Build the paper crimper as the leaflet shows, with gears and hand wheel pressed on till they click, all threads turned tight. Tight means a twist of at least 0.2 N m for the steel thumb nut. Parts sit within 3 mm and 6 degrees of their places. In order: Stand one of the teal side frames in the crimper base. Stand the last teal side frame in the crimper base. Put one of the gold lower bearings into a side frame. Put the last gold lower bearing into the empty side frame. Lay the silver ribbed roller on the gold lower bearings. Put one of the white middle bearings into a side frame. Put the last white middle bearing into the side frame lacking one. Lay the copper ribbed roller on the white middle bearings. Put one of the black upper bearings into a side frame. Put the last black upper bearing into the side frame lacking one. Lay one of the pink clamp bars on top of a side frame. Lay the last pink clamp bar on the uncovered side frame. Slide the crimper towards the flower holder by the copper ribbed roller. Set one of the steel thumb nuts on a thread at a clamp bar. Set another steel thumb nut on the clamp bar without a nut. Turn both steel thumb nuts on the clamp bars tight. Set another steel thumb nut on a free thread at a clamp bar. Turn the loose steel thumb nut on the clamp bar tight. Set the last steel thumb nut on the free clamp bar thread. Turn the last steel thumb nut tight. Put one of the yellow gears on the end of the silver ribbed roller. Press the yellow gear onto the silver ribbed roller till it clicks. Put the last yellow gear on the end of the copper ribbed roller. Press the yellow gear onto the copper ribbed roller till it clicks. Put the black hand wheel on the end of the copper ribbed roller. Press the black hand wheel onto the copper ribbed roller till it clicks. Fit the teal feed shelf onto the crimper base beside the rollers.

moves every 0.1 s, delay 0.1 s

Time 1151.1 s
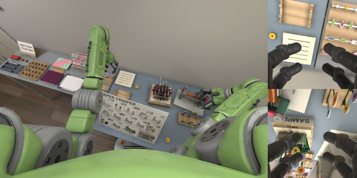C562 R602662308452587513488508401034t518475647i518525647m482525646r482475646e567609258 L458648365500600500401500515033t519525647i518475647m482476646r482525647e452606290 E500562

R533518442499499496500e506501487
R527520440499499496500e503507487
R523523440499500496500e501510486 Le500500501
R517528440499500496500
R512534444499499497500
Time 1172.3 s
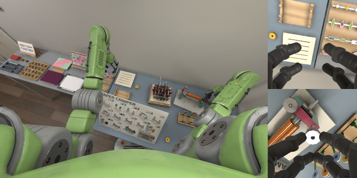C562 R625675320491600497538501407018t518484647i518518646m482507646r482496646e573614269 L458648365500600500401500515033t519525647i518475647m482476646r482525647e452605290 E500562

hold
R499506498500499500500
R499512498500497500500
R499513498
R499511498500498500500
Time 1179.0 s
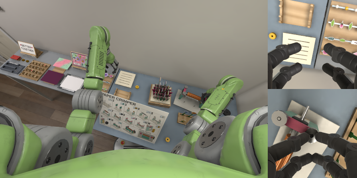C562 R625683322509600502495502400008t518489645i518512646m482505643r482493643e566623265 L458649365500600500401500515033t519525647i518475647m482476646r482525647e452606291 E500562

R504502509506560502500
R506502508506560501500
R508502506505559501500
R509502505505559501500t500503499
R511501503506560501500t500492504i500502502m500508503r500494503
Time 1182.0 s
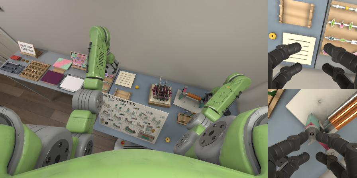C562 R632682324508600502452502588010t519487647i518513646m482513646r482487647e572629269 L458649365500600500401500515033t519525647i518475647m482476646r482525647e452606290 E500562

R492499504496441499500
R491499503496441499500
R491500501496440499500
R490500499495440498500
R490500497495441498500
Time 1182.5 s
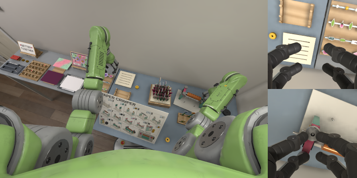C562 R629682326508600502400508497010t519487647i518513646m482513646r482487647e571627269 L458649365500600500401500515033t519525647i518475647m482476646r482525647e452606290 E500562

R491500496495441499500
R492500494495441499500
R493500492495441499500
R495499491496441499500
R497499491496440499500
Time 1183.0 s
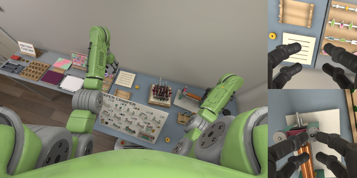C562 R625683323508600502466505406010t519487647i518513646m482513646r482487647e566625265 L458649365500600500401500515033t519525647i518475647m482476646r482525647e452606290 E500562

R499500490495440499500
R501500490495441498500
R502499491495441499500
R504498492495441499500
R505499493495442499500
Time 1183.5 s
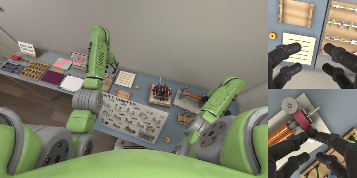C562 R626683319508600502567496426010t519487647i518513646m482513646r482487647e565622263 L458649365500600500401500515033t519525647i518475647m482476646r482525647e452606290 E500562

R505501494496451499500
R504502496498466499500
R501503499500493500500
R496504500502521500500t499500500
R494504502503543501500
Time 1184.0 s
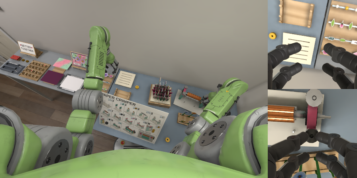C562 R627683318508600503589494455010t519487646i518513646m482513646r482487647e566621263 L458649365500600500401500515033t519525647i518475647m482476646r482525647e452606290 E500562

R493504505504555501500
R494504507504561502500
R496503508505562502500i500499500
R498503508505562502500
R500503509505562502500t501499501
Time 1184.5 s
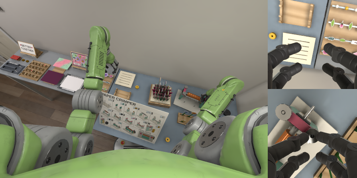C562 R625684321509600503516501401010t518488646i518514646m482513646r482487647e566624264 L458649365500600500401500515033t519525647i518475647m482476646r482525647e452606291 E500562

R501503508505563502500
R502503508505562502500i500498501
R504503507505562502500
R506502507506562502500i500497501
R508503505506562501500
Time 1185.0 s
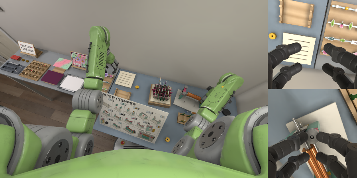C562 R627683326508600502412508452012t519487647i518514647m482513646r482487647e569627269 L458649365500600500401500515033t519525647i518475647m482476646r482525647e453606291 E500562

R509503503506562501500
R510503500506562501500
R510503498506562501500
R510503496506562501500
R509503494506562501500i500498501
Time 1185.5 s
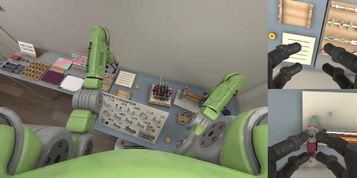C562 R631683326508600502413506549010t519487647i518513646m482513646r482487647e572629270 L458649365500600500401500515033t519525647i518475647m482476646r482525647e453606291 E500562

R507503491505562501500
R506504490505562501500
R503504489505562501500t499501499
R501504489505562501500i500498500
R499505489505563501500
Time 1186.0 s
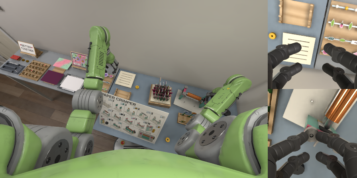C562 R633683322508600502505497600010t518487646i518513647m482513646r482487647e573632269 L458649365500600500401500515033t519525647i518475647m482476646r482525647e452606290 E500562

R497504490505561501500i500498499
R496501491504551501500i500499499
R496499494502539500500t501500501
R497498497501523500500
hold
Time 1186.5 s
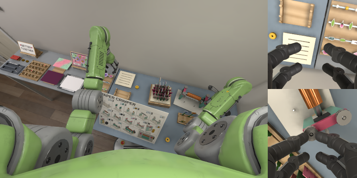C562 R631683318508600502580492559009t518487646i518512647m482513646r482487647e570635266 L458649365500600500401500515033t519525647i518475647m482476646r482525647e452606290 E500562

Ri500501500
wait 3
R499499499
hold
hold
R500501500499491499500
R501503500499485499500
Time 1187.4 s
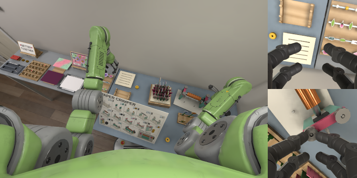C562 R631683318508600502581492558010t519487647i518513647m482513646r482487647e570635266 L458649365500600500401500515033t519525647i518475647m482476646r482525647e452606290 E500562

R500503498500499500500
R498503496502519500500
R496502496502530500500
R496500497502528501500
R499498500500506500500t500498501
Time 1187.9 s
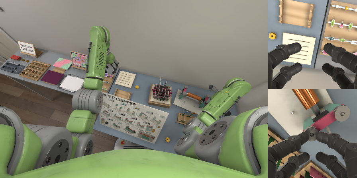C562 R631683318509600502588491546009t518488646i518513647m482513646r482487647e570636265 L458649365500600500401500515033t519525647i518475647m482476646r482525647e452606291 E500562

R502497501498481499500
R504497503497460499500
R505497504496447499500
R505497506495442499500
R503498507495441499500t500501500
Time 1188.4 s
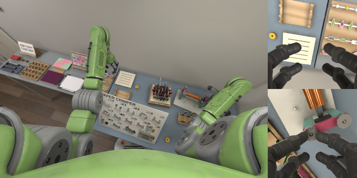C562 R633682319508600502555494584011t518486647i518513647m482513646r482487647e571633267 L458649365500600500401500515033t519525647i518475647m482476646r482525647e452606290 E500562

R501498508495441499500
R499499508495440499500
R497499508496440498500
R495499508496441498500
R493499506495441499500
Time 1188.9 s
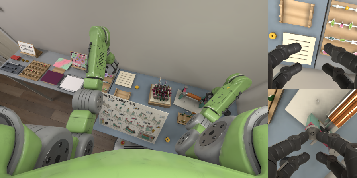C562 R633682323508600502461501592010t518487647i518513647m482513646r482487647e572631269 L458649365500600500401500515033t519525647i518475647m482476646r482525647e452606290 E500562

R492499504495441499500
R491500503495441499500
R490500501495440499500
R490500499495440499500
R491500497495441498500
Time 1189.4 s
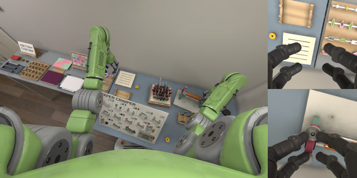C562 R629682326508600502400508497010t518487647i518513647m482513646r482487647e570629269 L458649365500600500401500515033t519525647i518475647m482476646r482525647e452606290 E500562

R491500496496441498500
R492499494495441499500
R493499492495441499500
R494500491495441499500
R497500491495441499500
